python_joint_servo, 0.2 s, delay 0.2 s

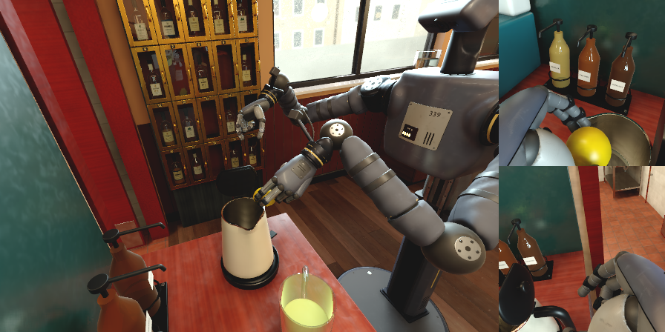R joints 52 51 -26 115 -121 77 -102, 582 -209 1248, 25 65 -72, 93 -36 0, 25, tips 15 19 125, 15 74 126, 6 44 74, -10 40 66, -21 39 60. L joints 57 12 -50 104 9 -99 104, 622 6 1170, 44 -45 -78, -76 -65 -5, 42, tips 14 -17 124, 23 -73 125, 6 -75 125, -10 -43 56, -22 -42 51. Torso joints 806. Camera 794 462 1517, -25 -84 -47, -94 32 -7
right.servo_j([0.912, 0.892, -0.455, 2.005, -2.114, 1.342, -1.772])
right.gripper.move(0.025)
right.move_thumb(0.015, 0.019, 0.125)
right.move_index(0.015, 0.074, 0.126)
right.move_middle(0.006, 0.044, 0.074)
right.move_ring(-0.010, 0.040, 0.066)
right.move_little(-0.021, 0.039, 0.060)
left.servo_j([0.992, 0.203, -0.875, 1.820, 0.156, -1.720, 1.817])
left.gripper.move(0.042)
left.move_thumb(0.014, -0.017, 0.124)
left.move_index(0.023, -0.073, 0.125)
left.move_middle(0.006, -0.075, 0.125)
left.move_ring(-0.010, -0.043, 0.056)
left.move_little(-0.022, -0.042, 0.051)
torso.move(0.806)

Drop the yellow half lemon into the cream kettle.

right.servo_j([0.913, 0.891, -0.455, 2.007, -2.114, 1.343, -1.771])
right.move_thumb(0.015, 0.020, 0.125)
right.move_index(0.015, 0.075, 0.126)
right.move_middle(0.006, 0.043, 0.074)
left.servo_j([1.004, 0.128, -0.924, 1.574, 0.100, -1.537, 1.861])
left.gripper.move(0.027)
left.move_thumb(0.015, -0.028, 0.122)
left.move_index(0.023, -0.068, 0.124)
left.move_middle(0.006, -0.069, 0.124)
left.move_ring(-0.011, -0.043, 0.056)
